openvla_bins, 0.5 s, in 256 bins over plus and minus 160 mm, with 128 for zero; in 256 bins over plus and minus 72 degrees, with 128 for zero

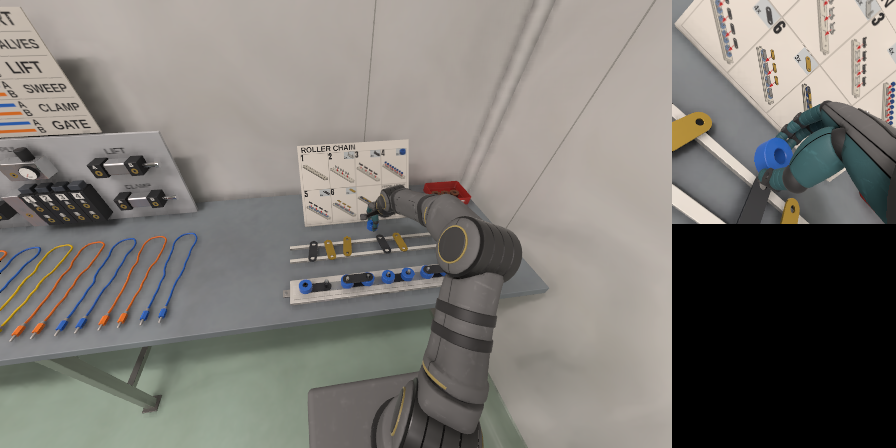R 126 -1 856, 0 73 69, -14 -68 72, 33, tips 13 15 104, 18 60 105, 3 60 105. Base. Head -8 43. Camera 670, 0 -73 -68

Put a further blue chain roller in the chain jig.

129 128 128 128 128 128 56 128 128 128 128 128 128 128 128 128 122 144 128 128 128
